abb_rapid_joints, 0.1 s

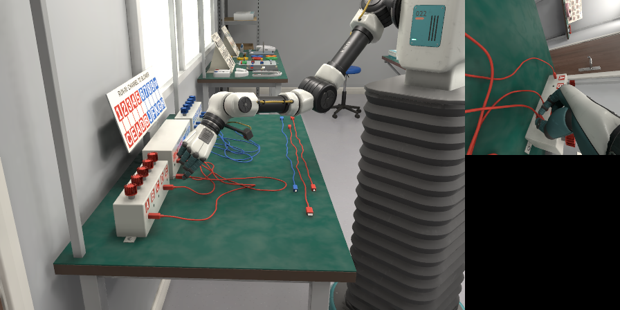R joints 35 11 63 21 -50 -65, 666 -341 58, 39 -41 -82, 72 70 -1, 0, tips 15 37 123, 16 58 124, 6 45 62, -10 43 56, -22 42 51. Torso joints 387. Base. Camera 1265 543 507, -62 -71 -35, -75 66 -1
MoveAbsJ [35.4,11.4,63.3,21.0,-50.5,-64.9], vmax, fine, tool0;
g_MoveTo 0.0;
Set_thumb [14.9,37.4,123.3];
Set_index [16.1,58.5,124.5];
Set_middle [6.2,45.3,62.2];
Set_ring [-10.2,43.0,56.1];
Set_little [-21.9,41.7,50.6];
Set_torso [387.3];
Set_base [0.0,0.0,0.0];

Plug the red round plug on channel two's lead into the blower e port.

MoveAbsJ [37.5,11.9,57.4,23.6,-47.2,-68.5], vmax, fine, tool0;
Set_thumb [17.8,57.1,115.4];
Set_index [19.4,39.5,116.5];
Set_middle [6.1,45.4,62.2];
Set_ring [-10.6,42.5,55.8];
Set_little [-21.5,41.7,50.5];
Set_base [0.1,0.1,0.0];
